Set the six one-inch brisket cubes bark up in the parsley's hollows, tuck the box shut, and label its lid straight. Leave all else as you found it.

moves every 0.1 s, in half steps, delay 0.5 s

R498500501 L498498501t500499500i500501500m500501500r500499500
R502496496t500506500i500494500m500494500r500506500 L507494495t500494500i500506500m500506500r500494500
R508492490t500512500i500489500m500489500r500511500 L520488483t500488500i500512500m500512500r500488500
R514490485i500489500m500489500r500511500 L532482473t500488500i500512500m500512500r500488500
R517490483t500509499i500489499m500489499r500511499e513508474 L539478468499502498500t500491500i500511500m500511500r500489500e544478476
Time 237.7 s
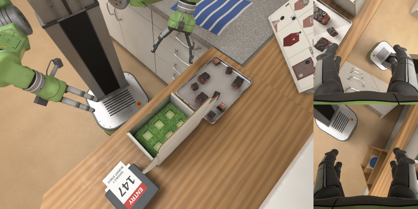C565 R424636319528595513590478462126t518426647i518574647m482574647r482426647e372603375 L510636366475588459405486529126t518574647i518426647m482426647r482574647e461610422

R520488479t500506500i500489500m500489500r500511500e517506471 L542476463499510496500t500494500i500511500m500511500r500489500e548474474
R520486476t500505500i500489500m500489500r500511500 L542472459498518490500t500495500i500511500m500511500r500489500
R522484472497498500500t500506500i500488500m500488500r500512500 L533472460495534482500t500495500i500511500m500511500r500489500
R523480467497496500500t500507500i500489500m500489500r500511500 L516474464493554473500t500494500i500511500m500511500r500489500
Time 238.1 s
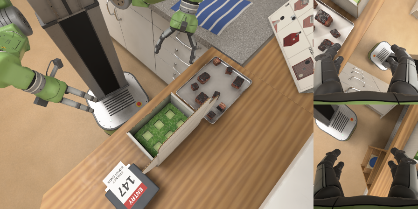C565 R425635318528595513590479462115t518435647i518566647m482566647r482434647e373602374 L512634364475588459405486529115t518565647i518435647m482435647r482565647e464609421

R520476462494492499500t500508500i500489500m500489500r500511500 L501478470492568464500t500493500i500511500m500511500r500489500
R515474458491488497500t500508500i500488500m500488500r500512500 L492478471491574462500t500492500i500511500m500511500r500489500
R507474454486480498500t500508500i500488500m500488500r500512500 L489482474491576462500t500491500i500512500m500512500r500488500
R497470451481474497500t500509500i500488500m500488500r500512500e514490468 L490480475493578461500t500491500i500512500m500512500r500488500e500488483
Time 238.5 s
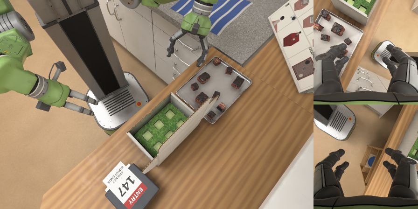C565 R429633313528595513590479462094t518443647i518553647m482553647r482447647e376602368 L521629355475588461408491538093t518557647i518448647m482448647r482552647e474604415

R489470449478470496500t500509500i500488500m500488500r500512500e511496470 L488482476493578461500t500491500i500512500m500512500r500488500e499496484
R486472451476468497500t500510500i500494500m500494500r500506500e508496473 L488482476494578463500t500490500i500507500m500507500r500493500e497496485
R484472450474466498500t500512500i500494500m500494500r500506500e507492475 L485484479495578465500t500488500i500506500m500506500r500494500e495494486
R480472450474464498500t500512500i500496500m500496500r500504500e503494476 L483484480496580466500t500488500i500504500m500504500r500496500e492494489
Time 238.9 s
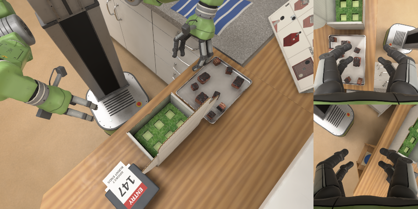C565 R433628304528595510592476469071t518452647i518539647m482539647r482461647e381599360 L522625349479592467437513577072t518548647i518460647m482460647r482540647e477598411

R476472451474462501500t500502499i500497499m500497499r500503499e501492477 L480484482496582466500t500498499i500504499m500504499r500496499e490498490
R475472454474462501500t500508498i500485496m500485496r500515496e500496478 L480486485498580465500t500491497i500516495m500516495r500484495e488498494
R474472455472462502500t500503500i500499500m500499500r500501500e501500480 L479488488499580467500t500496500i500501500m500501500r500499500e488502494
R470474457472462505500 L478486489500580468500t500493499i500507498m500507498r500493498
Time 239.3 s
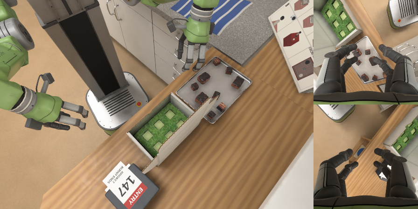C565 R431622293528596502596472495048t518464647i518528647m482528647r482472647e383597354 L520622343487595472494527596048t518536647i518472647m482472647r482528647e477596407

R467476460473462507500t500501500i500501500m500501500r500499500 L478486489502580467500t500487497i500515495m500515495r500485495
R466476462473460507500t500501501i500503501m500503501r500497501e495502486 L476488490503580466500t500500501i500495501m500495501r500505501
R466478465471460508500t500501500 L473490492504580468500
R463478465471462511500 L474488494504582468500
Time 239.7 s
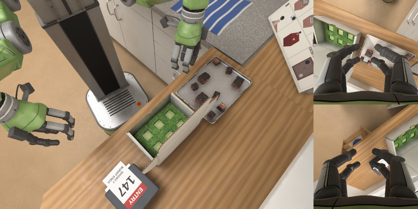C565 R427617282529595492593474526030t518473646i518519645m482519645r482481645e383596350 L517619340496597475554523581029t518527645i518481645m482481645r482519645e475595406

R461482469472462512500 L472490495507582468500
R462482473473464514500e493508493 L473490497507580468500t500501500
R463484475473464514500 L473492499509580467500
R463484475474464516500 L471492501510580466500
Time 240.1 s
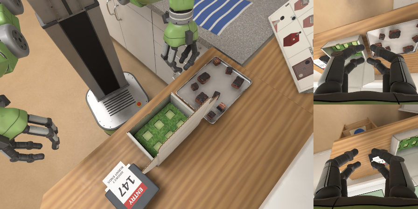C565 R420612273529594482582486555030t518475646i518522646m482522646r482478646e382595346 L512617337505597477593504537017t518519645i518486644m482486644r482514644e471594406

R461486476474464518500 L471492501510580466500
R461486479472464519500 L470494502512578468500
R460488481473464521500e491514501 L471494503513578466500
R461490483476466522500e493516500 L472494505515578465500
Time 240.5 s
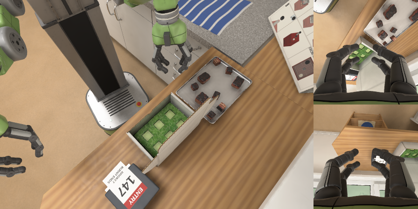C565 R412608266527592471564506577032t518476646i518524647m482524647r482476647e381596345 L507615336514596475596481480032t518524647i518476646m482476646r482524646e467596408

R464490484476466522500 L472496505516578464500
R465492485476466524500 L470496506515576462500
R464494486476468524500 L470496506517576461500
R468494488479472522500 L470496509520576462500
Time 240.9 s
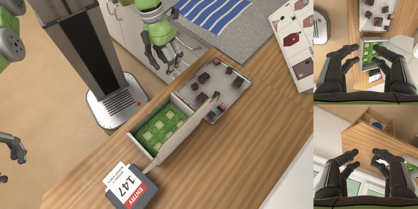C565 R404605261524589460540528587032t518476646i518524647m482524647r482476647e379597345 L501613335523593472562464430032t518524647i518476646m482476646r482524646e463597412

R472494491482476520500 L472498509520574462500
R475496493484478519500 L472498509519574460500
R479496495485482518500 L474498508516568464500
R485498496489486512500 L476498507515560470500
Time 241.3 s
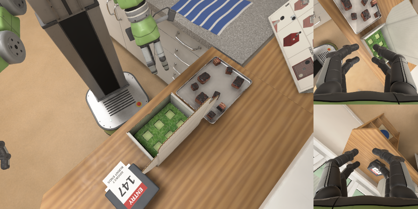C565 R396604257521585451511547587032t518476646i518524647m482524647r482476647e377599346 L495612336531590468505465407032t518524647i518476646m482476646r482524646e460598417

R489498498493490507500 L483500507511544478500
R492498499495492506500 L489500505507528485500
R493498500496496505500 L495498503503514493500
hold
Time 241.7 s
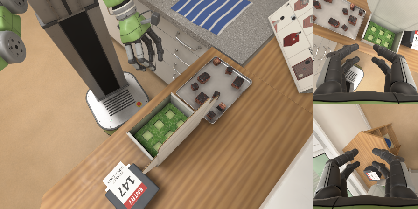C565 R390603254518581444488558580032t518476646i518524647m482524647r482476647e375601348 L490611337537585461448485416032t518524647i518476646m482476646r482524646e458599425

hold
L500500503500500500500
hold
hold
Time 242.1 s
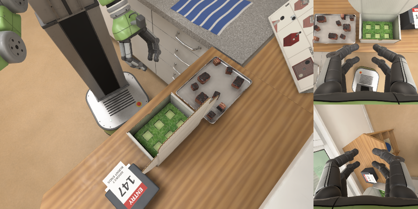C565 R388603253517579441479561576032t518476646i518524647m482524647r482476647e375602349 L486611338538582457425499434032t518524647i518476646m482476646r482524646e458599431

R501496504
hold
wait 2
B503504504
B510514515
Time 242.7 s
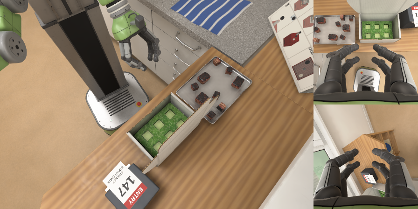C565 R388603253517579441479561576032t518476646i518524647m482524647r482476647e375602349 L486611338537582457424500435032t518524647i518476646m482476646r482524646e458599431

B518528530
B525540542
R521498502 B529547549
B529548549
B526542543
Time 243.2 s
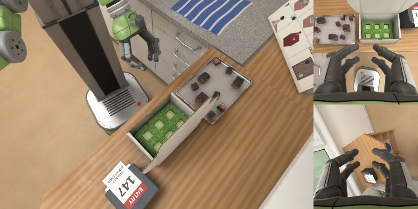C565 R389602253517579441478561576032t518476646i518524647m482524647r482476647e375602349 L487611338538582457425500434032t518524647i518476646m482476646r482524646e458599431

B519530532
B510516518
L476492497
hold
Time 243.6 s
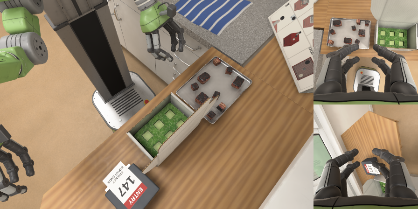C565 R423602252524579443470561573032t518476646i518524647m482524647r482476647e400602346 L512611347542582461432500427032t518524647i518476646m482476646r482524646e473599437

hold
hold
hold
hold
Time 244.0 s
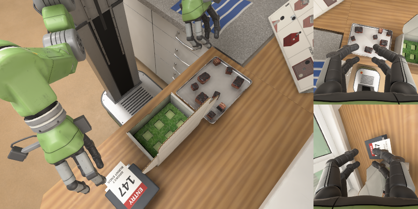C565 R459602255528579446463561570032t518476646i518524647m482524647r482476647e423602346 L537612359545582465440499420032t518524647i518476646m482476646r482524646e487599444

hold
hold
hold
hold
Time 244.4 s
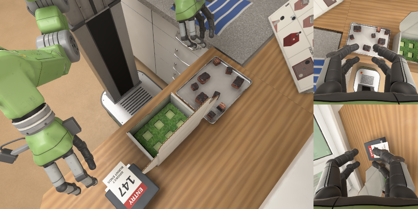C565 R454603254529579446464561570032t518476646i518524647m482524647r482476647e422602346 L532611358546582465440500420032t518524647i518476646m482476646r482524646e486599443

R498500501 L498500501
R503510500e500512500 L501512502e500512500
R502526503e500528500 L502528503e500528500
R501542504e500542500 L501542502e500542500
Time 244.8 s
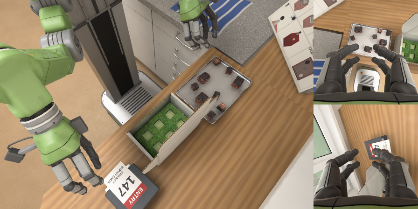C565 R456602255528579446463561570032t518476646i518524647m482524647r482476647e423602346 L535611358545582465440500420032t518524647i518476646m482476646r482524646e487599443

R500544503e500546500 L500544503e500546500
R498538501e500542497 L498538501e502544499
R498524501e500528497 L498526501e502530499
hold
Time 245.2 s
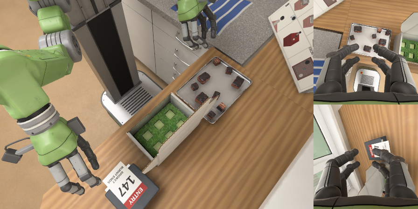C565 R455603255529579446463561570032t518476646i518524647m482524647r482476647e422603346 L534612358546582465440500420032t518524647i518476646m482476646r482524646e487600443

hold
hold
hold
hold
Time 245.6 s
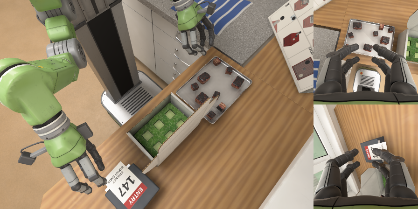C565 R456612255529579446463561570032t518476646i518524647m482524647r482476647e423612346 L534621358546582465440500420032t518524647i518476646m482476646r482524646e487609443

L512508479501496502500e508510470
L526518453503494505500
L538528429505490507500
L547532414505488507500
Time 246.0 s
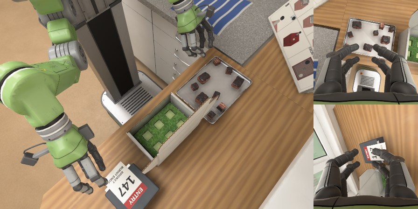C565 R456614255529579446463561570032t518476646i518524647m482524647r482476647e423613346 L534623358546582465440500420032t518524647i518476646m482476646r482524646e487610443

L551536408503488508500
L550538411503488508500
L543546433501492504500
R498498504 L533550457500496503500
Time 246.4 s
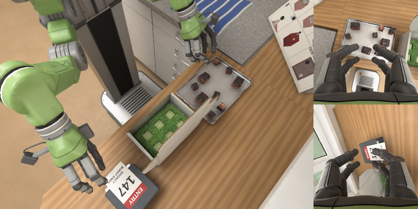C565 R456613255529579446463561570032t518476646i518524647m482524647r482476647e423614346 L538625352545584468442500419032t518524647i518476646m482476646r482524646e489611437

L522542482
L512526496
L506512501
hold
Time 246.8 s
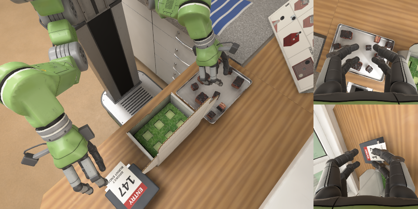C565 R456614255529579446463561570032t518476646i518524647m482524647r482476647e423614346 L548634333542587476450501414032t518524647i518476646m482476646r482524646e496610417

hold
hold
hold
hold
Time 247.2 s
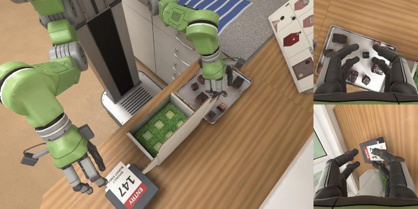C565 R456614255529579446463561570032t518476646i518524647m482524647r482476647e423614346 L552641329542588476451500413032t518524647i518476646m482476646r482524646e499612411

L499498506
hold
hold
hold
L506516498
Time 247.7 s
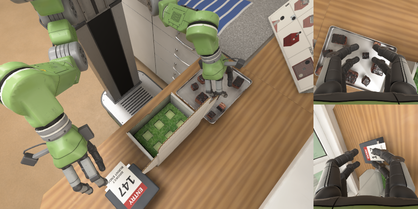C565 R456614255529579446463561570032t518476646i518524647m482524647r482476647e423614346 L552642328542587476451500413032t518524647i518476646m482476646r482524646e499612411

L509532496500498500500
L510538498
L506534498500498500500
L503526500
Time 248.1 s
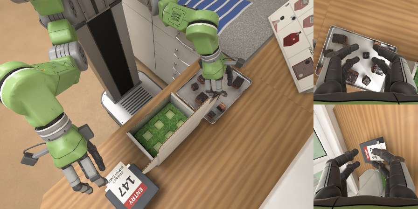C565 R456614255529579446463561570032t518476646i518524647m482524647r482476647e423614346 L552641329542587476450500413032t518524647i518476646m482476646r482524646e499613412

L500516503
L498508504
L500502503
hold
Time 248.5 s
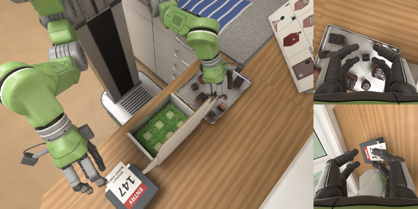C565 R456614255529579446463561570032t518476646i518524647m482524647r482476647e423614346 L554647328542588476451500413032t518524647i518476646m482476646r482524646e499614411

hold
Lt500497500i500502500m500502500r500498500
Lt500495500i500504500m500504500r500496500
Lt500495500
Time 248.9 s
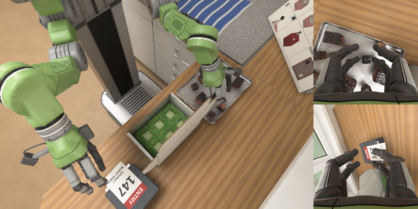C565 R456614255529579446463561570032t518476646i518524647m482524647r482476647e423614346 L554651328542588477452500412032t518524647i518476646m482476646r482524646e499616411

Lt500496500i500504500m500504500r500496500
Li500502500m500502500r500498500
Lt500495498i500507498m500507498r500493498
L500494503t500495498m500507498r500493498
L500470503t500495498i500507498m500508498r500492498
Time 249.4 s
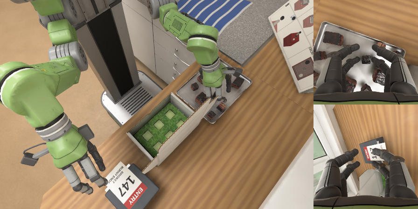C565 R456614255529579446463561570032t518476646i518524647m482524647r482476647e423614346 L554651328542588477452500412026t518521647i518478646m482478646r482522646e499616411

L496444501
L476424500498504501500i500502500
L452422497495506503500t500505502i500495502m500501500r500499500
L424434492493508505500t500505502e484490501
Re502502496 L404452489492512506500r500498501e480500502
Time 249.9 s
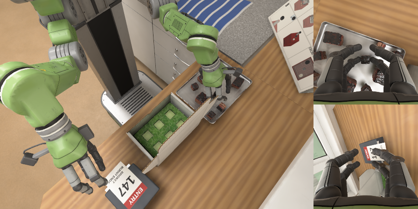C565 R456614255529579446463561570032t518476646i518524647m482524647r482476647e423614346 L554651328542588477452500412015t518515645i518485645m482481646r482519646e499616411

L395466478493514507500i500498501m500503500r500497500
L395474468491514509500
L397484455491514509500r500496499
L402492447491514509500m500504500
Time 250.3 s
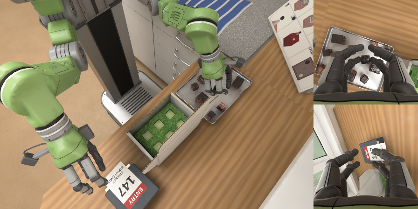C565 R456614255529579446463561570032t518476646i518524647m482524647r482476647e423614346 L549637327541587474450498414010t518513645i518487645m482481646r482519646e498611411

L406498439491514509500m500504499
L408502435489514508500r500496499
L411504433489514508500m500505498r500495498
L413506434490514507500
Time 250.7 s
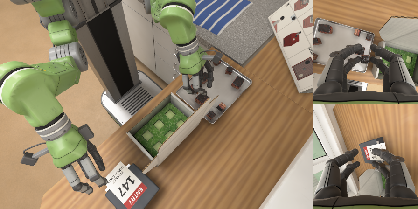C565 R455614255529579446463561570032t518476646i518524647m482524647r482476647e423614345 L528629322535587466443491419019t518517646i518483647m482481647r482519647e494611411

L414512436490512507500
L423524442490512507500r500495498
L447544459m500505498
L472556478495504503500m500506498r500494498
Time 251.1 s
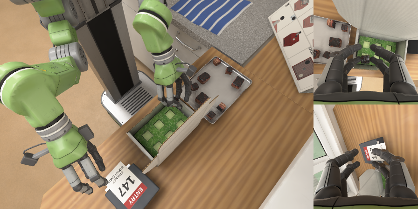C565 R456614255529579446463561570032t518476646i518524647m482524647r482476647e423614345 L508628310526587457436483425019t518517646i518483647m482481648r482519647e490611404

L491550494
L498532501
L501514502
Lr500493498
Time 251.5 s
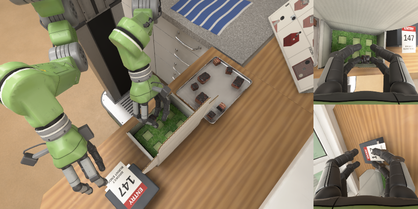C565 R455614255529579446463561570032t518476646i518524647m482524647r482476647e423614346 L490631296519585450431476432019t518517646i518483647m482481647r482519647e485611396

Lm500507498
hold
L501502502
L504520495r500493498
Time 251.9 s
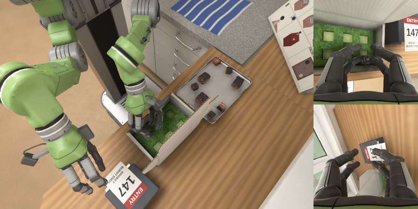C565 R456614255529579446463561570032t518476646i518524647m482524647r482476647e423614346 L486641292517584449430474434019t518517646i518483647m482481647r482519647e484615397

L508538487m500508498
L508538490r500492498
L502526496m500508497
L500514503
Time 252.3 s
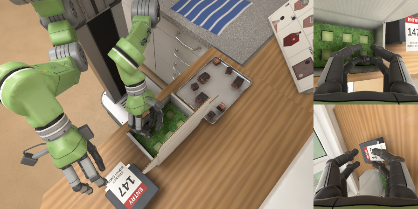C565 R455614255529579446463561570032t518476646i518524647m482524647r482476647e423614346 L486642292516584448430473434019t518517646i518483647m482481647r482519647e484616397

hold
hold
Lr500491497
hold
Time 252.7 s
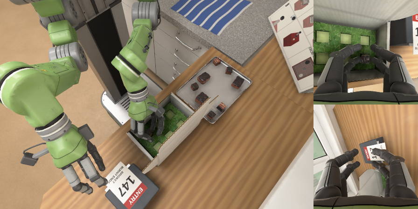C565 R455614255529579446463561570032t518476646i518524647m482524647r482476647e423614346 L487648290516584449430473434019t518517646i518483647m482482647r482519647e485617396

Lt500506500i500494500m500501498r500497497
Lt500507500m500500498r500499497
Li500494500m500499499r500500498
Lt500502500m500499499r500501499
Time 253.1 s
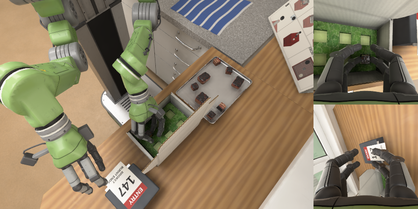C565 R455614255529579446463561570032t518476646i518524647m482524647r482476647e423614346 L487650290516584448430473434019t518517646i518483647m482482646r482519647e485618396

Lm500498500
Lm500498500r500501500
L501496502m500497501r500502501
L501494502r500503501
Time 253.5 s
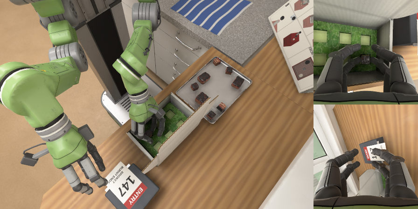C565 R455614255529579446463561570032t518476646i518524647m482524647r482476647e423614346 L487650290516584448430473434027t518522647i518479647m482481646r482519646e485618396

L501484502m500498501r500503501
L500472503r500502501
L499448506
L501422512
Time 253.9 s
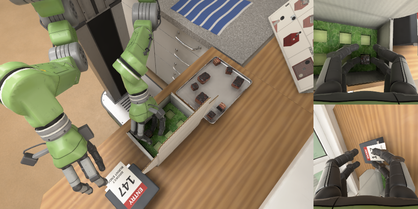C565 R455614255529579446463561570032t518476646i518524647m482524647r482476647e423614346 L487650290516584449430473434032t518524647i518476647m482479645r482520645e485618396

L517416527502498499500
L543436548502492496500
L565464565503486493500
L576488571506484491500
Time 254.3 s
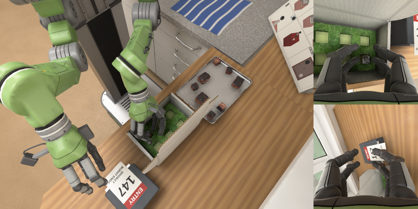C565 R455614255529579446463561570032t518476646i518524647m482524647r482476647e423614346 L487647290516584448430473434032t518524647i518476647m482477646r482523646e485617396

L580500573505484489500
L583504574505482489500
L580504573505482489500
L582504572506482488500
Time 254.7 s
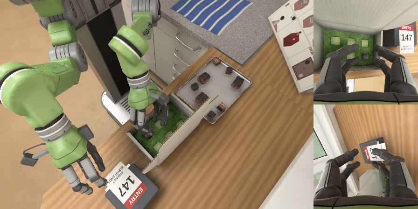C565 R455614255529579446463561570032t518476646i518524647m482524647r482476647e423614346 L491632295518584449431474433032t518524647i518476647m482477646r482524647e486612396

L582506572506482491500
L583506574506482491500
L584506575505482489500
L583504574506482488500
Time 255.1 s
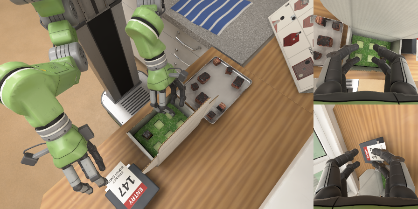C565 R456614255529579446463561570032t518476646i518524647m482524647r482476647e423614345 L508631309529584454438480425032t518524647i518476647m482477646r482524647e489615406

L580504573506482488500
L580504573505482489500
L580506573505482489500
L582504572505482489500
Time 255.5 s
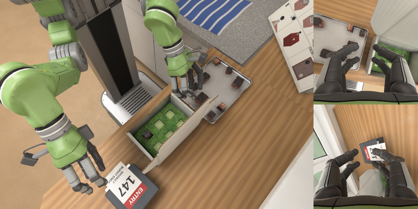C565 R455614255529579446463561570032t518476646i518524647m482524647r482476647e423614345 L525631323539583460446486417032t518524647i518476647m482477646r482524647e492616416

L582506572505482489500
L581508570505482489500
L572518557506486491500
L558534535504490495500
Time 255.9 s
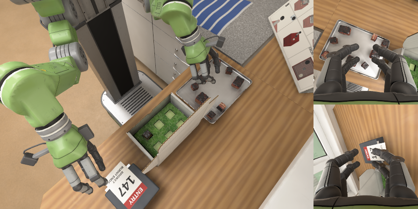C565 R456614255529579446463561570032t518476646i518524647m482524647r482476647e423614345 L542632338550581468456492411032t518524647i518476647m482477646r482524647e492618423

L540540516
L522532504500498497500
L508518501
hold
